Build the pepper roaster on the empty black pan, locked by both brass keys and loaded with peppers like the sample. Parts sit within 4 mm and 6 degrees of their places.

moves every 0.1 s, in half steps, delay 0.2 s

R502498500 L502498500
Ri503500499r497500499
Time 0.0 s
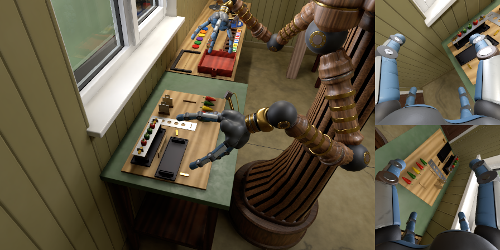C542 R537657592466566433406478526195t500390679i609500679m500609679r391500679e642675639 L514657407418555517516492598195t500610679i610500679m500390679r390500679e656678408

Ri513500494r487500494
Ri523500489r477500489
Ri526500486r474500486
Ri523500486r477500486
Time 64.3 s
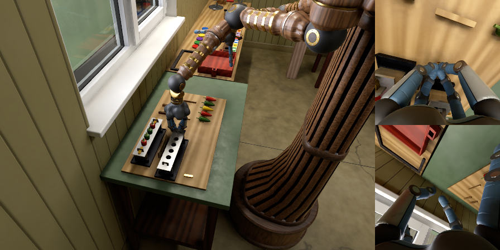C542 R542681620448583519461497408016t500482679i646500657m500518679r354500657e656642671 L492735501500600497568502574009t500516679i511501681m500488681r493502678e560608556

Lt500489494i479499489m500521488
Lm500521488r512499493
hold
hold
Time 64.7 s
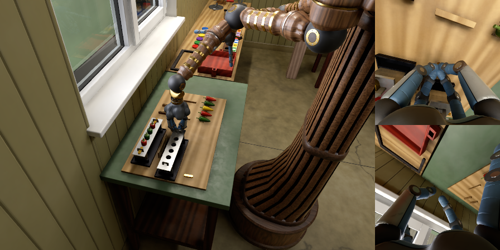C542 R542681620448583519461497408016t500482679i646500657m500518679r354500657e656642671 L492735501500600497568502573006t500515679i509500681m500489681r493501677e560608556

L502502498m501520488
L502494498t500494496i489500492m501512491r505498496
L502486498t500503499i506500498m501498496r493498500
L502480498t500509500i517499499m501487498r484498502
L502480498t500509501i518499501m501487499r484499503
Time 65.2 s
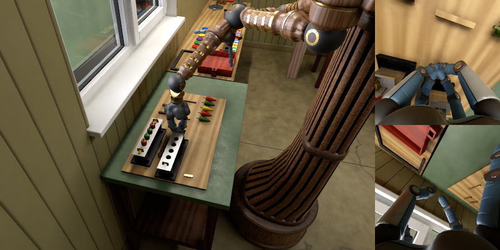C542 R541681620448583519461497408016t500482679i646500657m500518679r354500657e656642671 L492735501500600497568502573006t500515678i508501680m499489681r492502677e561607557

L502484498t500507501i513499500r488499502
hold
hold
L500500498r499500500
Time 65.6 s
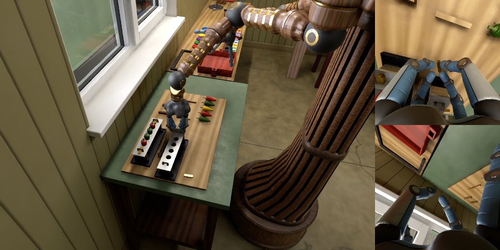C542 R542681620448583519461497408016t500482679i646500657m500518679r354500657e657642671 L492731501500600497568502574028t500524679i524500680m500477679r477500679e562605557

hold
hold
L503500507506494501500t500501500i501500500m500499500r498500500
L504504513512486502500
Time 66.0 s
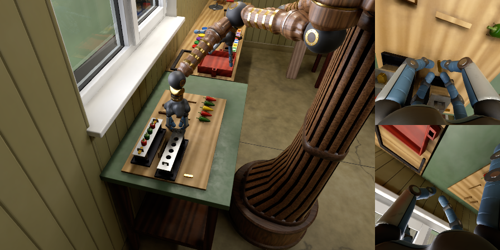C542 R541681620448583519461497408016t500482679i646500657m500518679r354500657e657642671 L492731501500600497568502574030t500525679i525500679m500475679r476500679e562605557

L506508513514486502500r499500500e481488491
L504512511512488500500
L503520507508492499500
L502524500
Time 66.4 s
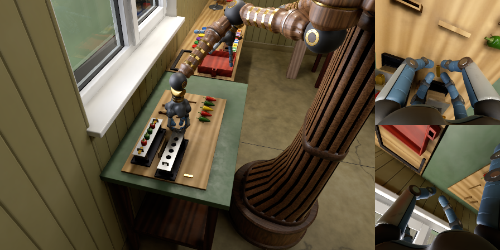C542 R541681620448583519461497408016t500482679i646500657m500518679r354500657e657642671 L493733505499600505560496580031t500526679i526500679m500475679r474500679e559603556

L502516498
hold
hold
Lt500497500i497500500m500503500r502500500
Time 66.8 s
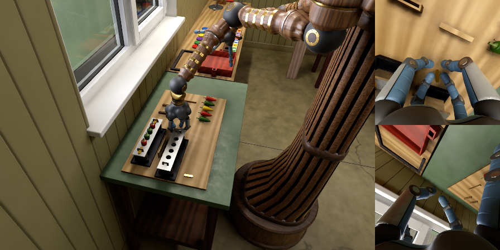C542 R541681620448583519461497408016t500482679i646500657m500518679r354500657e657642671 L493736506499600507559495580031t500526679i526500679m500474679r474500679e558605555

Lt500495500i495500500m500505500r505500500
Lt500495500m500505500
Lt500495500i495500500m500505500r505500500
Lt500498499i497500499m500503499r502500499
Lt500496498i493500497m500507497r506500497
